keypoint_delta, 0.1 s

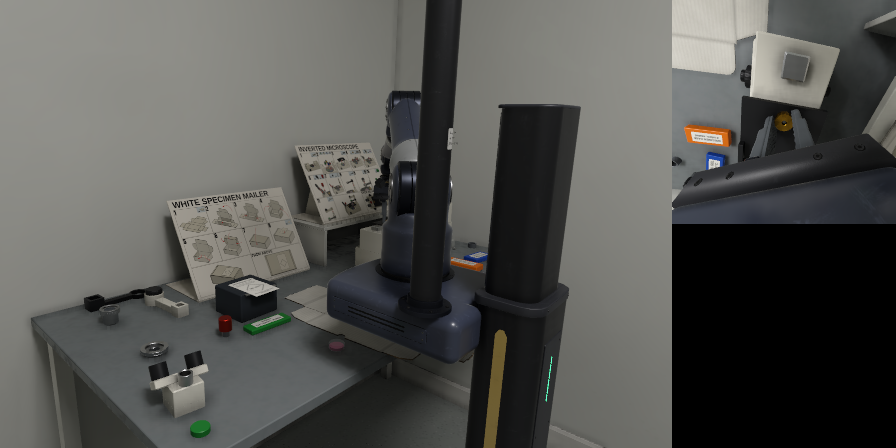R 190 341 1566, 0 100 0, -96 0 27, 24. Base. Camera 1265, 0 22 97, 100 -2 0

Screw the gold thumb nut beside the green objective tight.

R498500500476500500529500501 B500500500
